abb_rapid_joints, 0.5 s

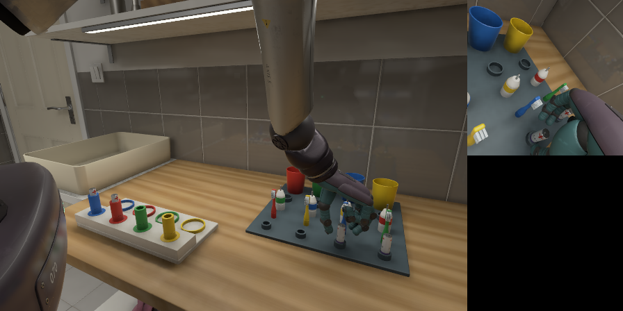R joints 6 57 24 97 77 -38 -57, 610 63 52, 0 0 -100, 89 -46 0, 36, tips 15 21 124, 24 72 125, 6 72 125, -10 40 66, -21 39 60. Torso joints 763. Base. Camera 196 -241 351, 46 84 -29, 87 -49 -3
MoveAbsJ [5.6,57.0,24.3,97.5,76.9,-38.4,-56.6], vmax, fine, tool0;
g_MoveTo 35.9;
Set_thumb [15.0,21.2,124.3];
Set_index [23.6,72.2,125.3];
Set_middle [6.5,72.2,125.0];
Set_ring [-9.8,39.9,66.4];
Set_little [-21.3,39.1,60.1];
Set_torso [763.3];
Set_base [0.0,0.0,0.0];

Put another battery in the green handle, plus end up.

g_MoveTo 5.8;
Set_thumb [16.0,35.1,124.3];
Set_index [20.6,55.3,125.8];
Set_middle [4.1,55.8,125.6];
Set_ring [-9.9,39.9,66.4];
Set_little [-21.0,39.1,60.2];
Set_base [0.1,0.1,0.0];
